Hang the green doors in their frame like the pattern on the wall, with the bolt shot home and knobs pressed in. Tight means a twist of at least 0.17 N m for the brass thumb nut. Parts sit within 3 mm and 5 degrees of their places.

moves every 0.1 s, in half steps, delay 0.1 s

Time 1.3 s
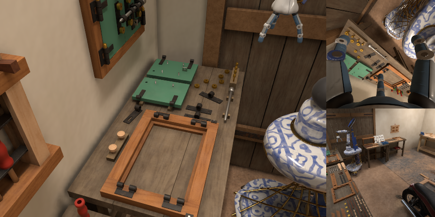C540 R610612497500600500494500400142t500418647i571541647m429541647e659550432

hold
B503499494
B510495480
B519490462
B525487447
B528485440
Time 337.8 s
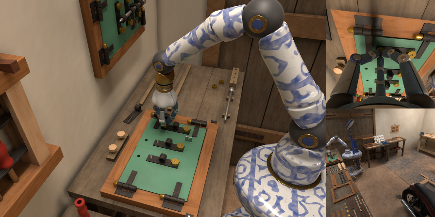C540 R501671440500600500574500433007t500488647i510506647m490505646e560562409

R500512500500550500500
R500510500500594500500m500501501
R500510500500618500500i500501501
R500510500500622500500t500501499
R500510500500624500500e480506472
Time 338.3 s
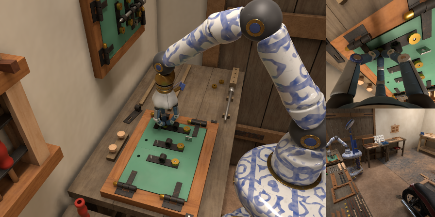C540 R501672440500600500516500401007t500488647i510505646m491505646e558562406

R500510500500624500500e478508470
R500510500498624499500i500502501e480508472
R500510500500622497500m499501502
R501510498500622497500i500503502
R501510498501624498500t500502500m498501502
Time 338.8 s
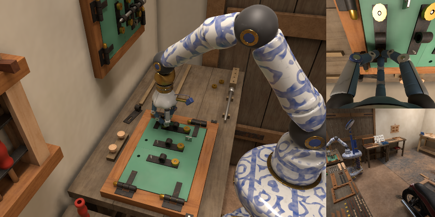C540 R501672440500600500412500452006t500488647i510504646m491506646e553564398

R501510498501624498500i501503502
R501510498500622500500
R500510500498622499500i501503501m498500501
R500510500498624499500i502503501e472520468
R500510500500624500500t500500499
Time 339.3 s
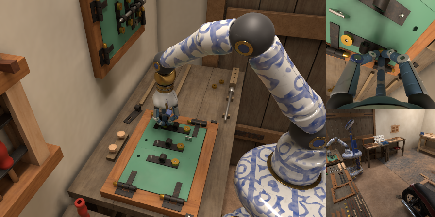C540 R501672440500600500418500558006t500489647i510505647m491507647e549566390

R500510500501622498500
R500510500498624499500
R501510498500624500500i501505502m495497502
R501510498500624500500t500501500m495496502e473528464
R501510498500622500500
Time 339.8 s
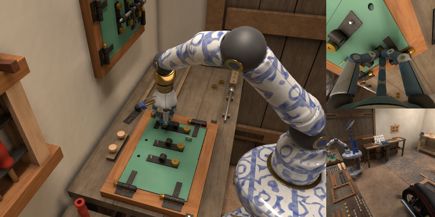C540 R501672440499600500516500599007t500489646i511503646m493508646e543571382

R501510498498622499500i500507502m494495502
R501510498498624499500i500508502m493495502
R501510498500624500500m492495502
R501510498500624500500m493497502e472538468
R501510498498624499500i501507502m492496502e469544468
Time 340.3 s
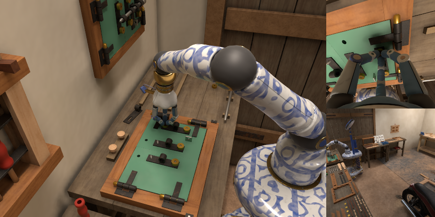C540 R501672440499600500592501540005t500488647i509505646m492506646e539576376

R500508497498614499500i501507502
R500500497500574500500m493498502
R500494497i502507502m493499502
R498494499500506500500
R500496500i501499500m501502500
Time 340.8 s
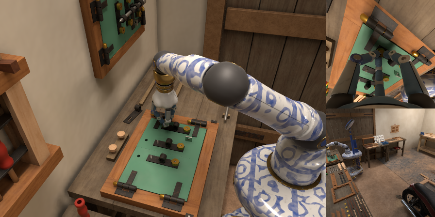C540 R501671440500600500597500475012t500489646i510511648m485502648e535583370

Ri500495499m505503499
Ri499495499
R500494500t500497500i501498499m501503499
R502472504500494500500t500491500i506502499m495505499
R508448512500486500500t500488500i510505499m491506499
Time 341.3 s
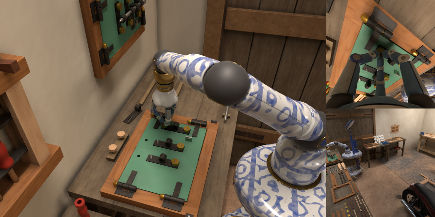C540 R501670440500600500597500475010t500487646i511507647m488506647e535582370

R525452529500462500500m492505500
R536470547500438500500
R542486558498426499500
R544494559498424499500e514478554
R545500558500424500500e515480553
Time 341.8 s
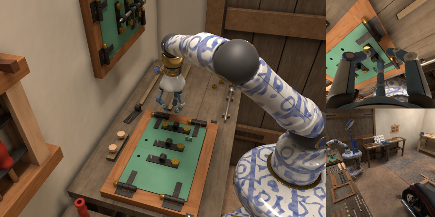C540 R511661452500600500596500529031t500477646i520512646m480512646e541573381

R545500558500422500500e519480554
R545500561500422500500e521482555
R545500561500424500500e521486555
R545500558500424500500e521488555
R545498558500422500500e522488554
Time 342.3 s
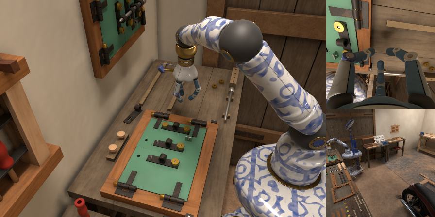C540 R523661468500600499554500584031t500477646i520512646m480512646e547569396

R544500559500422500500e522492554
R544500559502424501500e522494554
R544500559502424501500e524498552
R545500558500422500500
R544500559500422500500
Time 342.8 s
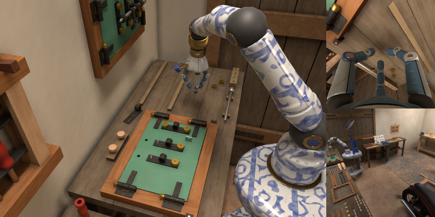C540 R534661482500600500493500600031t500477646i520512646m480512647e552567408

R544500559500424500500
R545500558500424500500
R545500558500424500500
R545500558500422500500
R544500559502422501500
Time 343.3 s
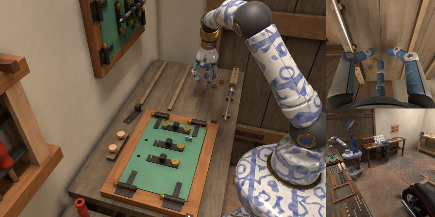C540 R546661498500600499430501571031t500477646i520512646m480512647e559569422

R544500559502424501500
R544502559502424501500e525520548
R542522555500428500500
R537544548500436500500
R525560532502458501500
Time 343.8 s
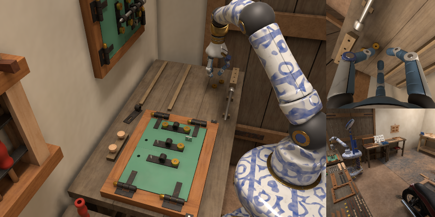C540 R557664513500600499401500510031t500477646i520512646m480512647e566574436

R512566513502480501500
R503552503
R500534500
R498516499
hold
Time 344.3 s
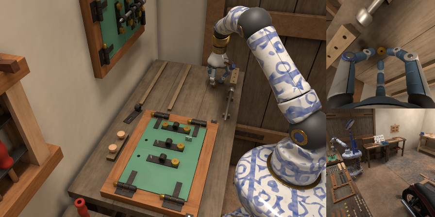C540 R560678516500600500400500496031t500477646i520512646m480512647e568580443

hold
hold
R500500500
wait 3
R500512500
R500526497501500498500
R500528497
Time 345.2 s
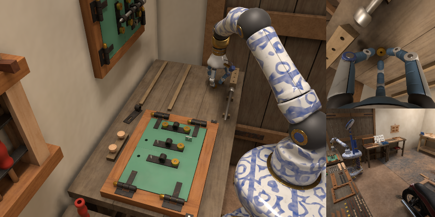C540 R560680516500600500400500496031t500477646i520512646m480512647e567581443

R500520497
R500510500
R500504500
hold
hold
Rt500502500i499499500m502499500
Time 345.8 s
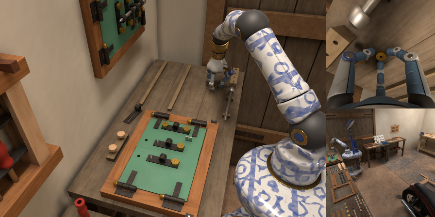C540 R560683516500600500400500496031t500477646i520512646m480512647e566582444

Rt500504500i497498500m504498500
Rt500504500
Rt500504500i497498500m504497500
Rt500504500i496498500m504497500
Rt500504500m504497500
Rt500501499i499499499m502499499
Rt500504498i494497497m507496496
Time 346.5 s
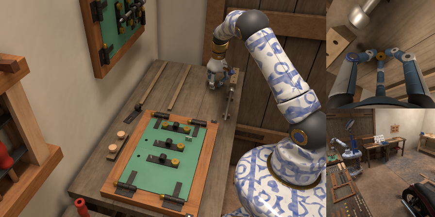C540 R560683516500600500400500496021t500482647i517510647m484509647e566582444

Rt500508496i490494495m511494494
Rt500509496i488493494m512493493
Rt500509496
hold
Rm510494495
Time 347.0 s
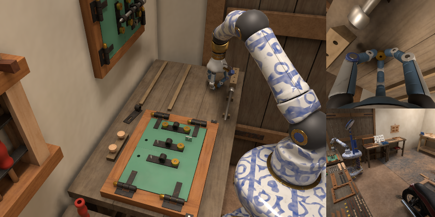C540 R560683516500600500400500496019t500483646i516509646m486508646e566582444

hold
hold
R500468500
R498434499
R494408492500498500500
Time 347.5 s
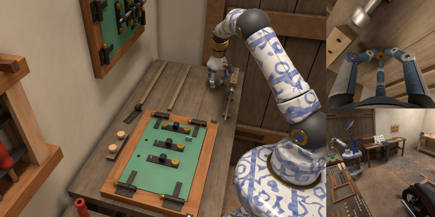C540 R560679516500600500400500496019t500483646i516509646m486508646e567581443

R487404481500494500500
R468424454500484500500e498454448
R451454426498474499500
R440480408498470499500
R439494405498470499500
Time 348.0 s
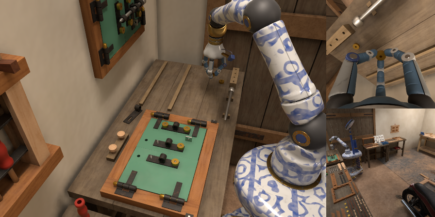C540 R551661504500600501402500482019t500483646i516509646m486508646e568569431

R435500404498468499500
R435500404498468499500
R438500404499468502500
R438500404499470502500
R437500405498470499500
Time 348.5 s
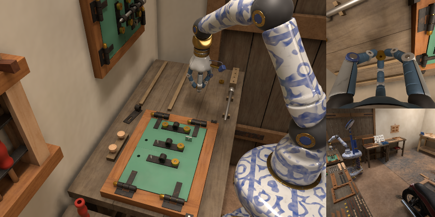C540 R535661478500600501411500455019t500483646i516509646m486508646e568560415

R437500405498468499500
R437500405497468500500
R438498404497468500500
R437500405500468500500e490494462
R438500407500468500500e486498464
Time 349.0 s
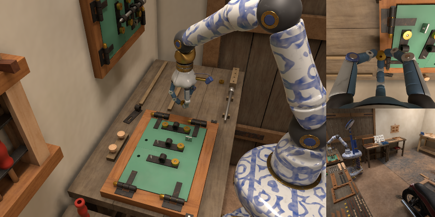C540 R517661453501600501428501431019t500483646i516509646m486508646e568557405

R437500405499470502500m509493495
R437500405497470500500
R438500407498468499500
R441506409500470500500
R454526428499476502500
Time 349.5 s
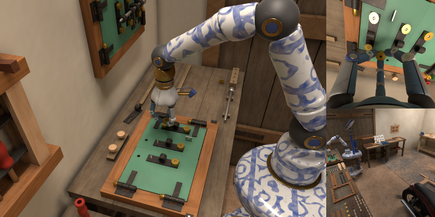C540 R500661428501600501451501413019t500483646i516509646m485508646e563557396

R470544453499484502500
R483544477499492502500
R495532490
R501518498
hold
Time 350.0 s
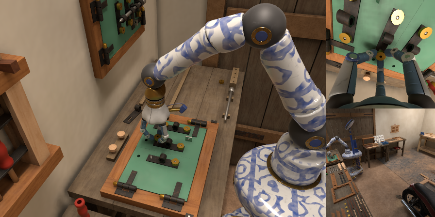C540 R494670418501600501460501408019t500483646i516509646m485508646e556561395

hold
hold
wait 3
R499504502503500497500
R497510503502500494500
R499514502
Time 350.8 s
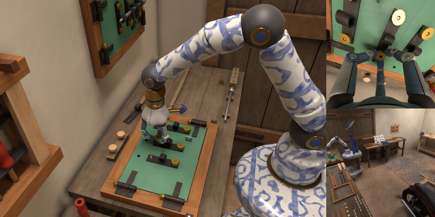C540 R494671419502600501460502409019t500483646i516509646m485508646e556561394

R499512502
R500510500
R500510500t500510495i490493494m510495495
R500508500
hold
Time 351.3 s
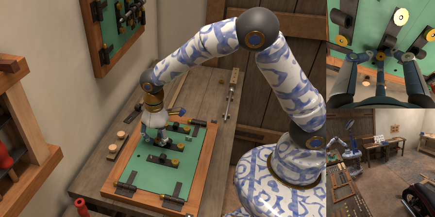C540 R494674419503600501460503409019t500483646i516509646m486508646e553563395

R500502500
Rt500509496m509494496
R500502500500506500500
R500502500500540500500
R500502500500578500500
R500502500500596500500
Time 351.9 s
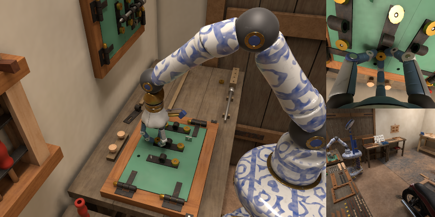C540 R494674419503600501436502424019t500483646i517508645m486509646e553563393

R500502500500594500500e488506477
R500502500500560500500
R500502500500524500500
Ri488495495m508493496
hold
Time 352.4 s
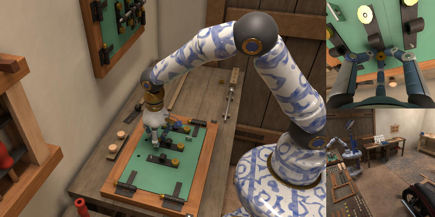C540 R494674419503600499409502459019t500483646i517508645m486509646e551564390

Rt500507497i491496496m506494497
Rt500502499i497498499m502498499
Rt500499500i501500500m500501500
Rt500499500i501500500m499501500
Rt500498500i502501500m499501500
Rt500498500i502501500m498501500
Rt500498500i502501500m498501500
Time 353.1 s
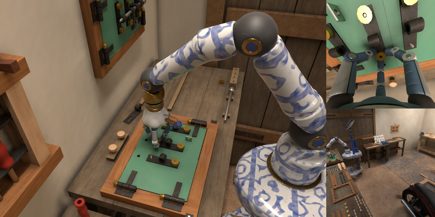C540 R494675419503600499409502459023t500480646i519509646m484510646e551564390

Rm498501500
Rt500498500i500501500m497501500
hold
Rt500498500m498501500
Ri500501500
Ri500501501
R500496500t500502501i499500501m502499501
R501478498500500503500t500508500i494497500m507496500
R501464498502492504500t500511500i490494500m510494500
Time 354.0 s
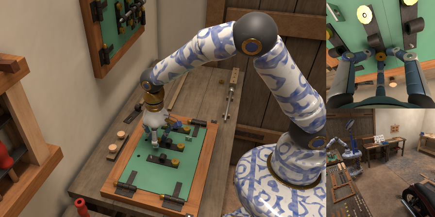C540 R494674419503600499409502459029t500478647i520511647m481511647e553563390

R503470500502452504500t500509496i487493494m512493494
R501490498499408502500t500501500i499499500m501499500
R500500500498386499500t500502501i499499501m501499501
R500500500500382500500t500511495i486492492m514492492
R500498500499382502500t500500501i500500501m500500501
